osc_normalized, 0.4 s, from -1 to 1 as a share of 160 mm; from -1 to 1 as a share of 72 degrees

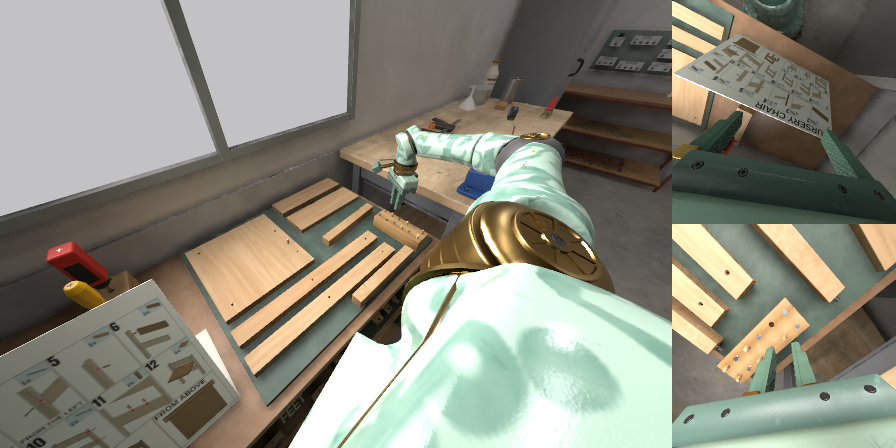R 299 -689 112, 1 1 -100, 73 -68 0, 22. L 494 176 402, 0 0 -100, 0 100 0, 110. Base. Head -56 42. Camera 127 -69 574, 41 -61 -67, -83 -56 0

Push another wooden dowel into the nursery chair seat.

[0.010, 0.004, -0.093, 0.000, 0.000, 0.000, 0.60, 0.000, 0.000, 0.000, 0.000, 0.000, 0.000, -1.00, 0.000, 0.000, 0.000, 0.000, 0.000]
